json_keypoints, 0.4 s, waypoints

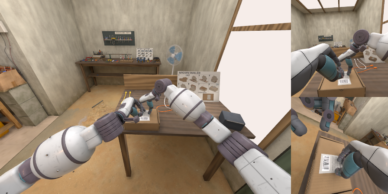R 834 -6 918, 2 -5 -100, 44 90 -4, 26, tips 21 36 154, 30 85 156, 6 80 155. L 708 34 1028, 51 -47 -72, -85 -20 -48, 10, tips 22 -36 153, 23 -80 155, 9 -54 93. Base. Head 0 31. Camera 225 0 1414, 85 0 -52, 0 -100 0
{"right": {"points": [831.6, 0.3, 1037.5, 823.3, -26.5, 918.6, 843.7, 15.0, 916.8], "thumb": [21.4, 35.8, 153.5], "index": [30.0, 84.9, 155.9], "middle": [5.6, 80.1, 154.6]}, "left": {"points": [646.9, 90.9, 1114.1, 695.4, 30.8, 1021.0, 721.4, 37.0, 1035.5], "thumb": [22.0, -36.3, 153.3], "index": [23.5, -79.8, 154.6], "middle": [8.6, -54.3, 92.6]}, "base": [0.0, 0.0, 0.000], "head": [0.000, 0.550]}

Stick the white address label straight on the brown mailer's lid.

{"right": {"points": [820.0, 1.0, 1032.9, 811.5, -26.0, 914.3, 830.6, 13.4, 912.0], "thumb": [21.5, 36.0, 153.6], "index": [29.8, 79.5, 154.7], "middle": [5.6, 80.0, 154.1]}, "left": {"points": [644.7, 106.1, 1121.3, 693.1, 46.1, 1028.2, 719.2, 52.3, 1042.7], "thumb": [21.8, -36.4, 153.3], "index": [23.4, -79.7, 154.5], "middle": [8.6, -54.5, 92.2]}}
